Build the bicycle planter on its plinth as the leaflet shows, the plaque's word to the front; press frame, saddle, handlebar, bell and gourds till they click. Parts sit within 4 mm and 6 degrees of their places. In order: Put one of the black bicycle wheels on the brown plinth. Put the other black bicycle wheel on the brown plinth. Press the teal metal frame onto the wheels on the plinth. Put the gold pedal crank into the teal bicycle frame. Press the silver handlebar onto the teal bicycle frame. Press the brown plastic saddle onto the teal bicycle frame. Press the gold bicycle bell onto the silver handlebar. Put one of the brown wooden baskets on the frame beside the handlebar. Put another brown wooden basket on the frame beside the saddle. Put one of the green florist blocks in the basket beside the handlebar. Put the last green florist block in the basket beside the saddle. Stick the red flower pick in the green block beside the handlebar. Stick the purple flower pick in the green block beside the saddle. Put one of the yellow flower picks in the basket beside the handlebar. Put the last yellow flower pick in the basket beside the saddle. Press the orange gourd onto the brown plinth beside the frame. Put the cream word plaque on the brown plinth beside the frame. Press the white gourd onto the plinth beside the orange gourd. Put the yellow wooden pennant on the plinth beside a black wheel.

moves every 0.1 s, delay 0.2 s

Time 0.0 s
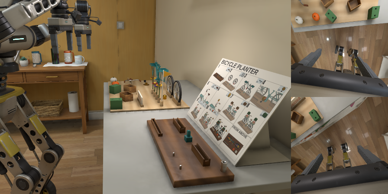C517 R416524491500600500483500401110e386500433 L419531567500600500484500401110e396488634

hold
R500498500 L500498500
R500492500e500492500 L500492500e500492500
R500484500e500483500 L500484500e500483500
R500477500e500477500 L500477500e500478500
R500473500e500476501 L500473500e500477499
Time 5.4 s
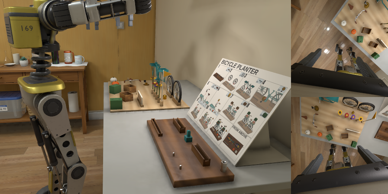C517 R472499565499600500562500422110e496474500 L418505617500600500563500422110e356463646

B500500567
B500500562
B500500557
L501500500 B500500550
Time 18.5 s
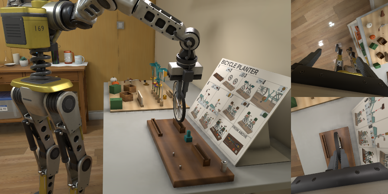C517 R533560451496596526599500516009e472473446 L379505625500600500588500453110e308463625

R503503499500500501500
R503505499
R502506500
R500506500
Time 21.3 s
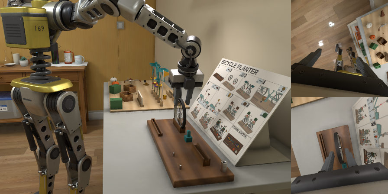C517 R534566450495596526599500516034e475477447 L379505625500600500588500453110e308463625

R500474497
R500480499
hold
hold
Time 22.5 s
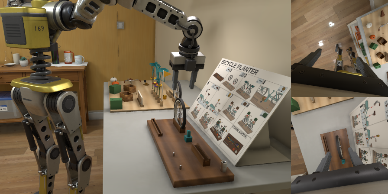C517 R535552454496597522599500515054e472468447 L379505625500600500588500453110e308462625

R503495553492500498500
R503495554492500498500
R504495554492500499500
R504495553492501499500
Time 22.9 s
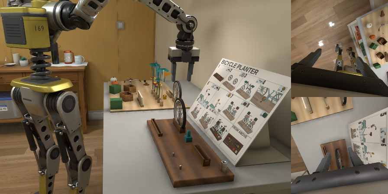C517 R537550477498599510599500515054e477460454 L379505625500600500588500453110e308462625

R503496553492501499500
R503496553492500498500
R504495553492500498500e527519525
R504496552493500498500
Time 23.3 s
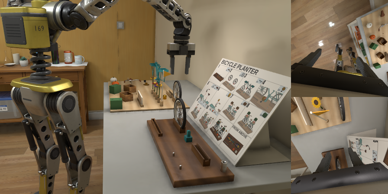C517 R539548500500600497599500515054e487460463 L379505625500600500588500453110e308462625

R504497550493500498500
R504502544494500498500
R504508537495501499500e519580526
R504511534495501499500
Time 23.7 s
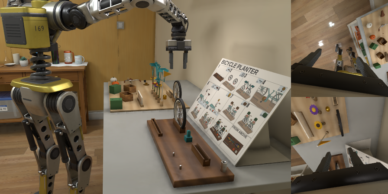C517 R541546522502599486599500515054e499473473 L379505625500600500588500453110e308463625

R503512536495500498500
R502515535495500498500
R501510525496499499500
R500504511e501505513
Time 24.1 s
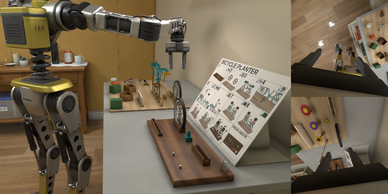C517 R542550537503597478599500514054e505504487 L379505625500600500588500453110e308463625

Re501497501
hold
hold
R500514497501500500480
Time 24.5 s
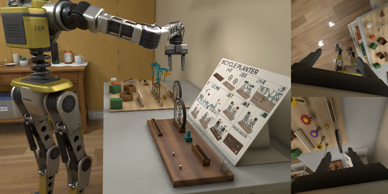C517 R543553543504596474599500514054e505509495 L379505625500600500588500453110e308462625

R501527494501499500500
R501533492
R501532492
R501527493
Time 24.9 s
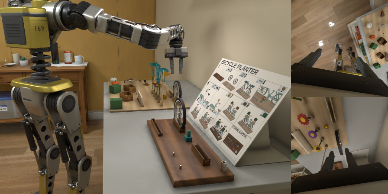C517 R543559542504597475599500515034e505510493 L379505625500600500588500453110e308462625

R501519495
R500509498
R500503499
hold
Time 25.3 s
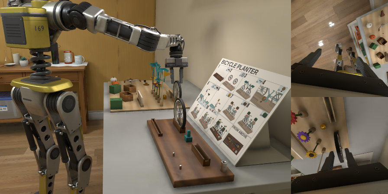C517 R543570539504597475599500515034e504512491 L379505625500600500588500453110e308462625

R500500500
R500500500500500500466
hold
hold
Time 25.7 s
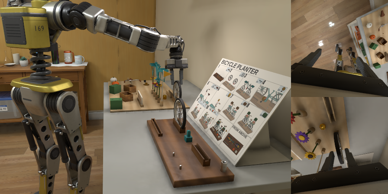C517 R543571539504597475599500515034e503512491 L379505625500600500588500453110e308462625

hold
R500498500
R500491500
R500482500
R500474500
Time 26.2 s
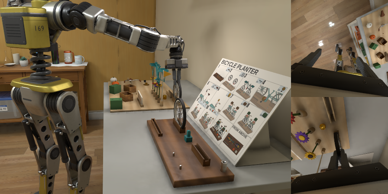C517 R543571539504597475599500515009e503512491 L379505625500600500588500453110e308462625

R500471500
R500480500
hold
hold
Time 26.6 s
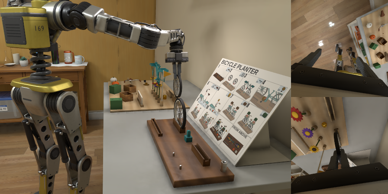C517 R543563539504597475599500515009e504509490 L379505625500600500588500453110e308462625

hold
hold
R503500484
R505499466
R507498451
